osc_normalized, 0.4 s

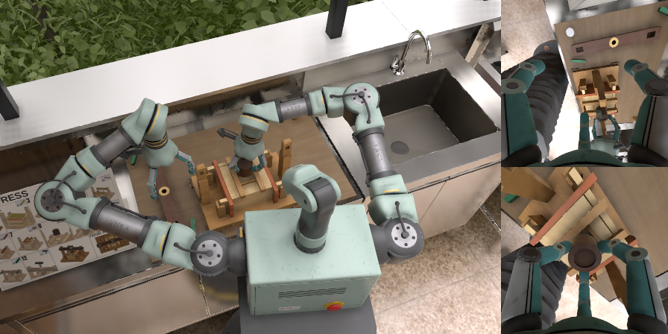R 428 117 186, 7 12 -99, 57 -82 -6, 45, tips 0 -30 146, 26 15 146, -27 15 146. L 325 343 306, 0 0 -100, 80 60 0, 127, tips 0 72 146, 62 -36 147, -62 -36 147. Base. Camera -394 163 1352, 57 -4 -82, -7 -100 0

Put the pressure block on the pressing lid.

[-0.005, 0.000, -0.093, 0.000, 0.000, 0.000, 0.58, 0.000, 0.000, 0.000, 0.000, 0.000, 0.000, 0.000, 0.000, 0.000, 0.000, 0.000, 0.000, 0.000, 0.000, 0.000, -0.80, 0.000, 0.000, 0.000, 0.000, 0.000, 0.000, 0.000, 0.000, 0.000, 0.000, 0.000, 0.000]
